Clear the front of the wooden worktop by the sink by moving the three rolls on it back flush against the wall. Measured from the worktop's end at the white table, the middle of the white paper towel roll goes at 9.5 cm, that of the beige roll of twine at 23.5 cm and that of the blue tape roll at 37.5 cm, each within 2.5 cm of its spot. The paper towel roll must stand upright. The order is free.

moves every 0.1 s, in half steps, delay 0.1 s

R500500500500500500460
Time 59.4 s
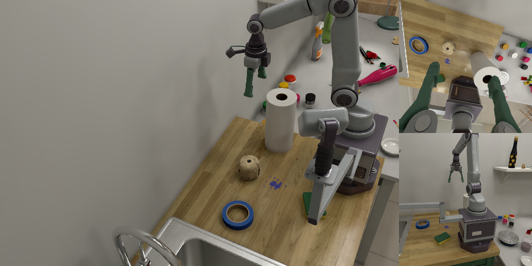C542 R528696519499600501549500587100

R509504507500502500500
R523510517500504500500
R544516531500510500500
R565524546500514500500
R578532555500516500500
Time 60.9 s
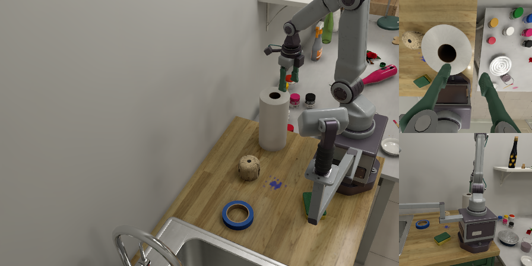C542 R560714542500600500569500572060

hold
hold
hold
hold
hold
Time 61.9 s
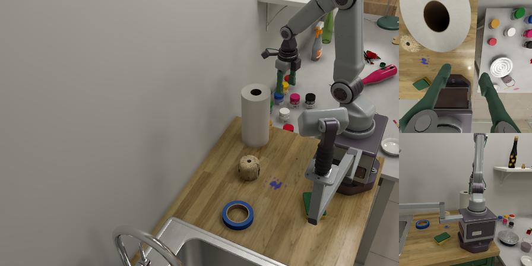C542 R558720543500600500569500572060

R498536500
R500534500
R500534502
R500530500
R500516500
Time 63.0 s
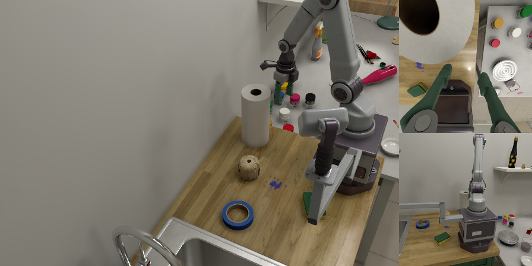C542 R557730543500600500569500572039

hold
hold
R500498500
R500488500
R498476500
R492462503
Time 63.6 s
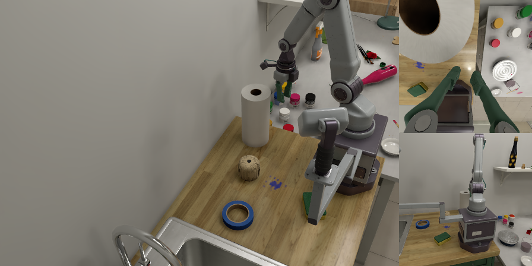C542 R557728543500600500569500572023

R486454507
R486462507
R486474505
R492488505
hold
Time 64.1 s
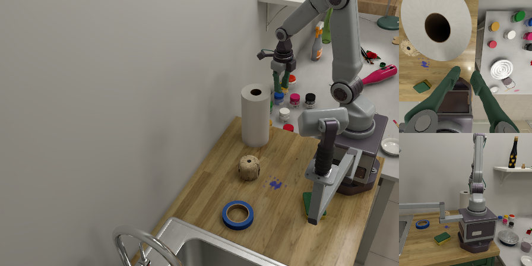C542 R554719545500600500570500572023

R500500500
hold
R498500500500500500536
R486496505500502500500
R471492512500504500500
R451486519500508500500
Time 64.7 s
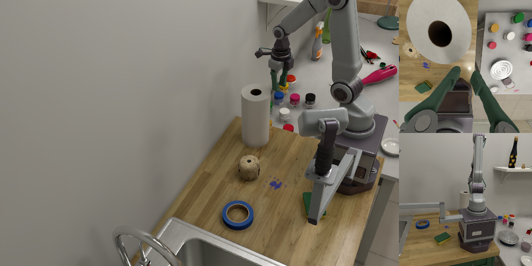C542 R551718546500600500571500571023

R441482522500510500500
R447484520500508500500
R465490514500506502500
R481494509
hold
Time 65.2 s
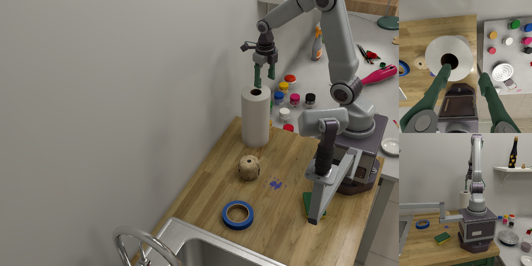C542 R539714551500600500575500566059

hold
hold
R500518500
R498536500
R498540500
R500538500
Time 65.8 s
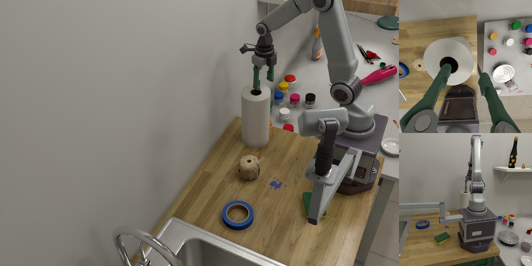C542 R539719551500600500575500566059

R502536500
R500534500
R500532500
R500528500
R500516500
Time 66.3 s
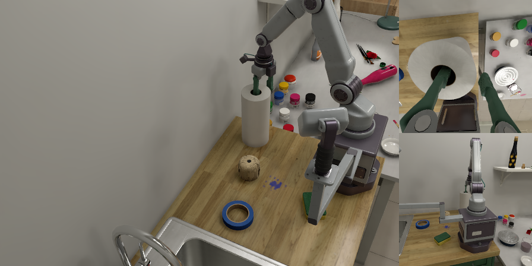C542 R539729551500600500575500566059

hold
hold
R500500500500500500464
hold
hold
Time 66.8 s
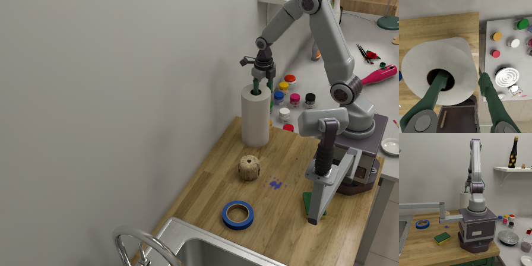C542 R539730551499600500575501566050

hold
hold
hold
R500498500
R500486500
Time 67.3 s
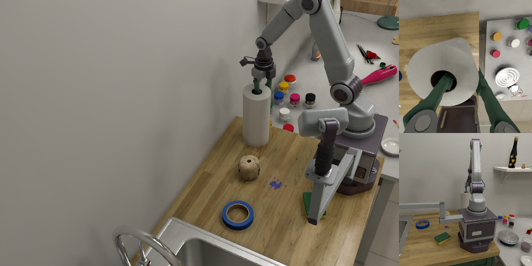C542 R539730551500600500575500566033

R498474500
R492462505
R486454507
R486460507500500500490
R488472507
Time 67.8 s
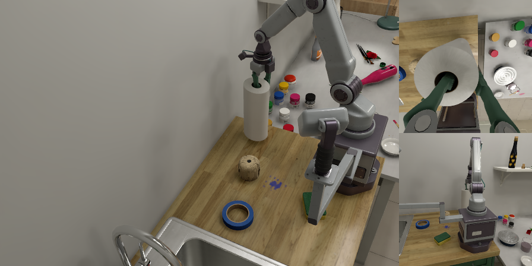C542 R537721552500600500575500566030

R492486505
hold
R500500500500500500504
hold
hold
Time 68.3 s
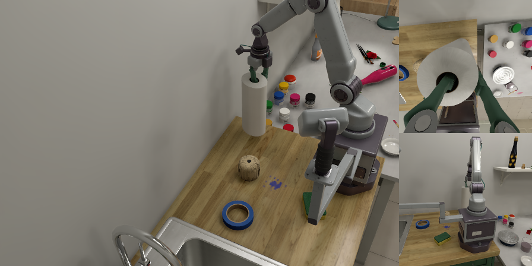C542 R536719553500600500575500566028

R500498500
hold
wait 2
R484500507
R467502516500502500500
R455518521500504502500
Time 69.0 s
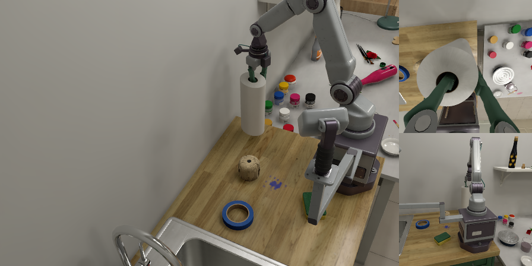C542 R532719554500600500575500566028

R451534523500506502500
R461538519
R479532511500504502500
R490518507
hold
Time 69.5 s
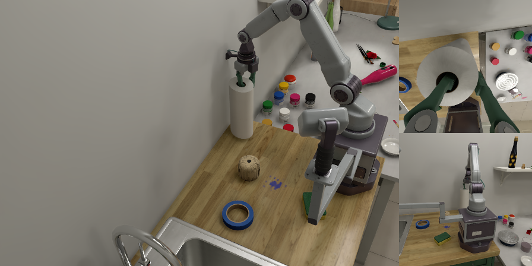C542 R524727559499600500578500563028

R500500500
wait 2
R494500502
R490502507
R488504507
R488506507
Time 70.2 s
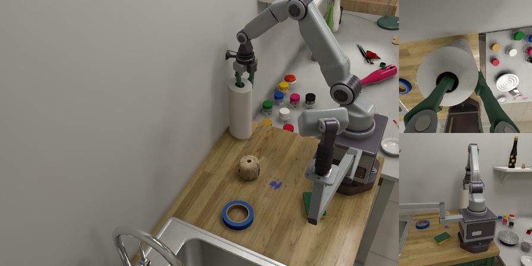C542 R522728559499600500578500563028

R492510505
R496512502500500498530
R498508500
R498502500
hold
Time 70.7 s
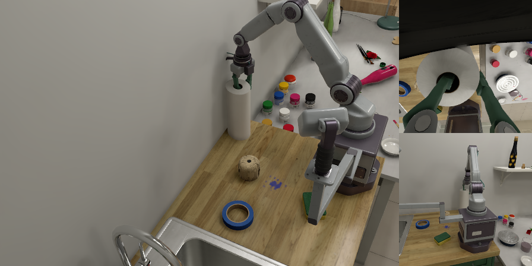C542 R521730560500600500578500563053

hold
hold
R500482500
R502464498500498502500
R503444492502496504500
R509432479502494504540
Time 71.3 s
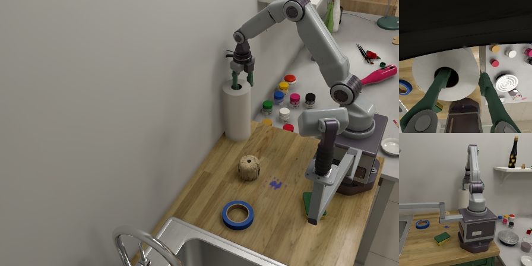C542 R521725560499600500577500563058

R519452449505490508540
R529482422505488510540
R530506410505488510530
R524520408505486512500
R512534409505486512500
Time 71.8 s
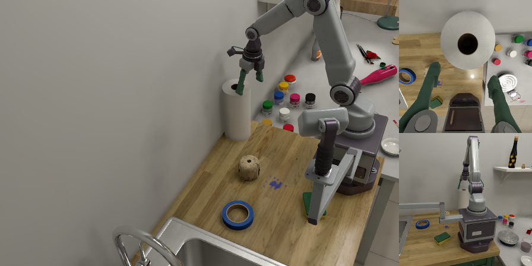C542 R527718542490599505570504571100

R502546412503486512500
R495554418501486512500
R491560420501486512500
R485564425503486512500
R483568427503486510500
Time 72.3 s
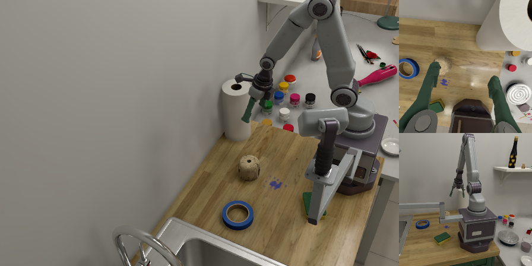C542 R526732518478597506559509580100

R483570429505486510500
R481568431505488512500
R482566435505488512500
R488566443505488510500
R495554462505492508500
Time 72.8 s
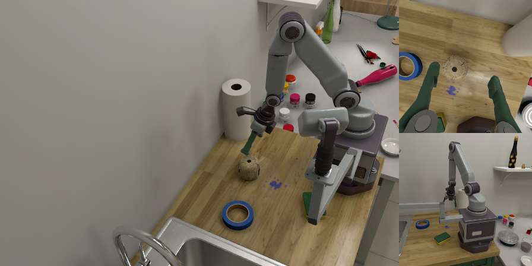C542 R522751500467594508548510587100

R501538480502496506500
R501520492500498502500
R500506498
hold
hold
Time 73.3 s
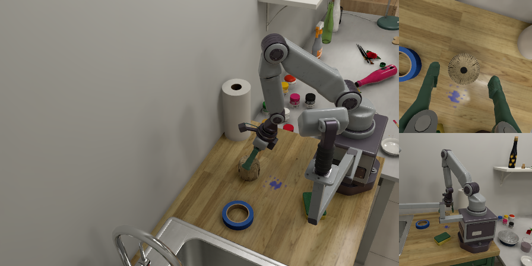C542 R522758496464593508545509589100

R494520498
R490540497
R488552499
R488554501500500502500
R490548501
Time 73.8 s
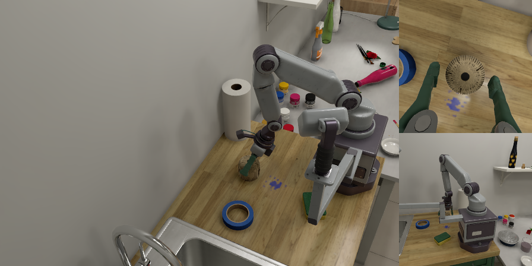C542 R520769495464593508545510589100

R494536500
R496520502
hold
R500500500
R500500500500500500460
R500500500500500500460
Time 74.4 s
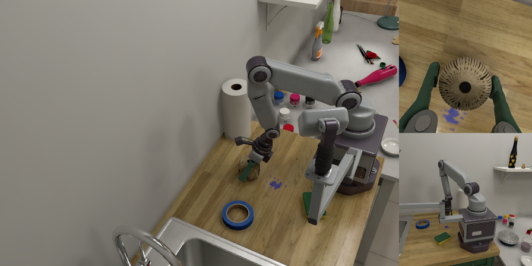C542 R519774496464593508545510589100

R500500500500500500460
R500500500500500500460
R500500500500500500490
R500500500500500500490
R500500500500500500490
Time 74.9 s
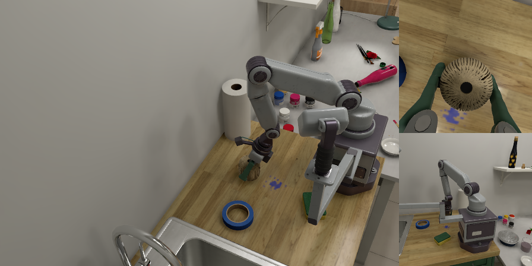C542 R519774496464593508545510589081

hold
hold
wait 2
R495486508
R485470519
R471464542
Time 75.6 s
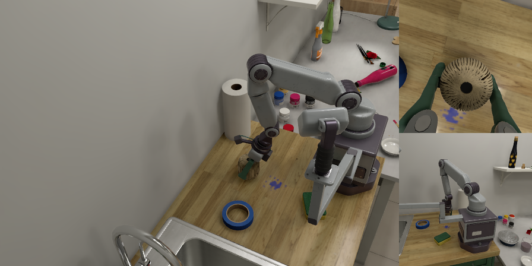C542 R517771498464593508545510589081

R456468563500502500500
R449482578500504500500
R443494582
R439508576502504502500
R438516566
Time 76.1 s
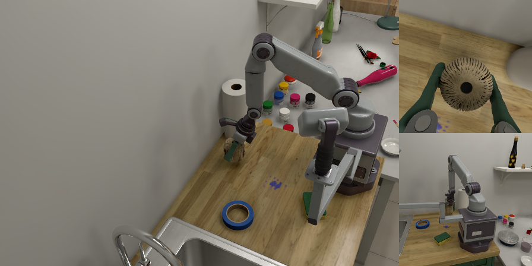C542 R503767518464593509547510588081

R451518547500502500500
R466516526500502500500
R481510511
hold
hold
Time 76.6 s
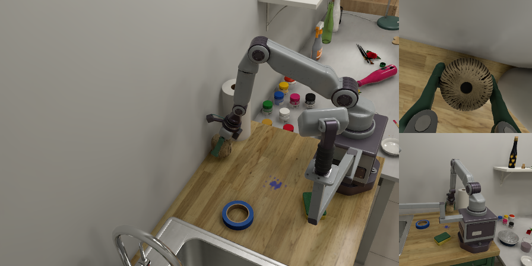C542 R494771525464593510548510587081

hold
hold
R492502505
R486506507
R488512507
R492514505500500500519
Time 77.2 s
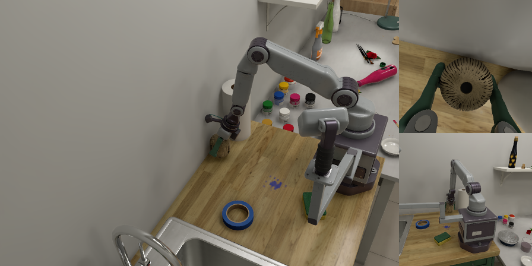C542 R492772526464593510548510587081

R494510502
hold
hold
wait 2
R506482500
R512460495
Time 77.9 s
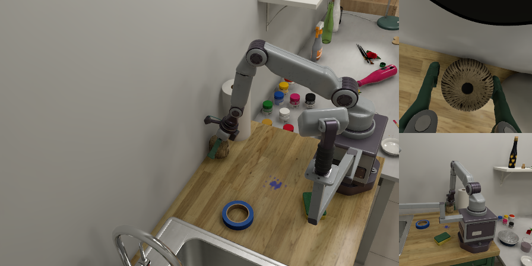C542 R492773526464593510548510587100

R519436489498500496500
R524422476497498492460
R524434446495496490460
R521456416493496488460
R513482401493496486462
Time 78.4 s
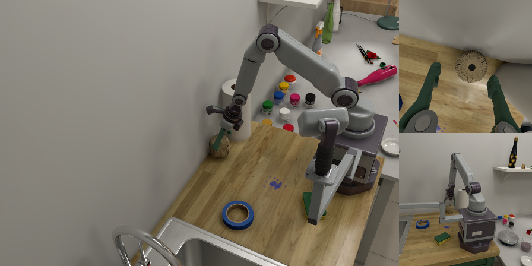C542 R498756518469595507547509588079

R507500391493496486500
R505508389495496486500
R507512387495496486500
R507512387495496486500
R507510389497496486500
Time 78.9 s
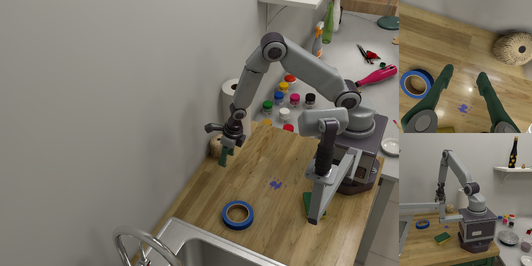C542 R500756488481598501545508589050

R505510391497496488500
R505510393499496488500
R505512393499496488500
R505514393499496490500
R505518397499496490500
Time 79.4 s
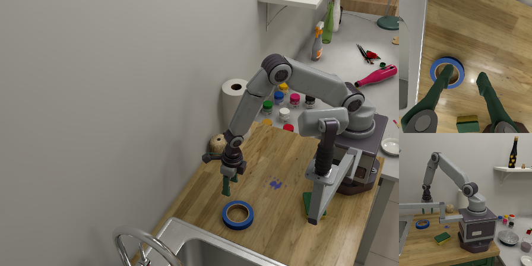C542 R501759458493600500542503591050

R506522407499496490500
R504526434497498492500
R501526460
R501516482498498498500
hold
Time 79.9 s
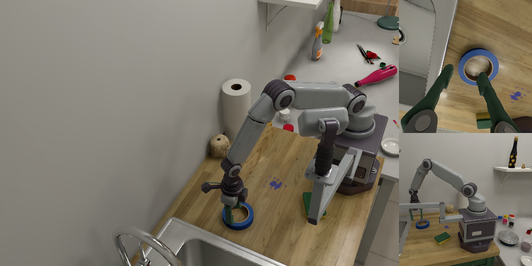C542 R503766440500600500541500591050

hold
hold
hold
R498516498
R498532496
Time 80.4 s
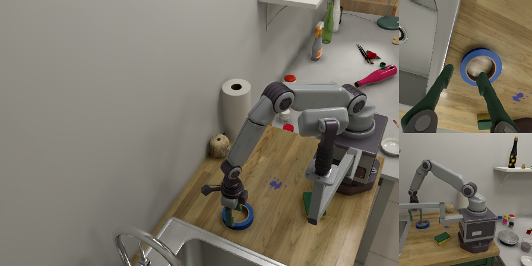C542 R502767439500600500540500592050

R500538496
R500540496
R500536498
R500530500
R500516500
